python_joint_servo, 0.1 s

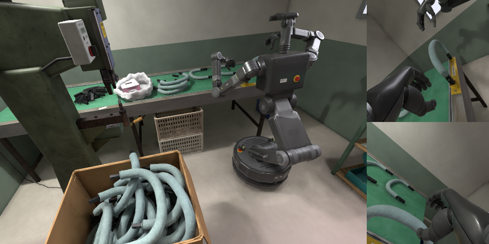R joints 120 48 -68 137 67 -103 81, 420 -152 1106, 40 -2 -92, 92 0 40, 60, tips 15 9 124, 21 84 125, 4 85 125, -12 85 121, -28 87 109. L joints 41 28 6 117 87 -98 -25, 439 173 958, 15 -40 -90, -31 85 -43, 32, tips 15 -24 124, 21 -70 125, 4 -70 125, -13 -71 121, -28 -72 109. Torso joints 198. Base. Camera -1032 921 1494, 81 -14 -57, -22 -97 -7
right.servo_j([2.090, 0.843, -1.185, 2.394, 1.164, -1.794, 1.409])
right.gripper.move(0.060)
right.move_thumb(0.015, 0.009, 0.124)
right.move_index(0.021, 0.084, 0.125)
right.move_middle(0.004, 0.085, 0.125)
right.move_ring(-0.012, 0.085, 0.121)
right.move_little(-0.028, 0.087, 0.109)
left.servo_j([0.720, 0.483, 0.098, 2.049, 1.518, -1.706, -0.434])
left.gripper.move(0.032)
left.move_thumb(0.015, -0.024, 0.124)
left.move_index(0.021, -0.070, 0.125)
left.move_middle(0.004, -0.070, 0.125)
left.move_ring(-0.013, -0.071, 0.121)
left.move_little(-0.028, -0.072, 0.109)
torso.move(0.198)
base.move(0.000, 0.000, 0.000)

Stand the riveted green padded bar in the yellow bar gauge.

finish()
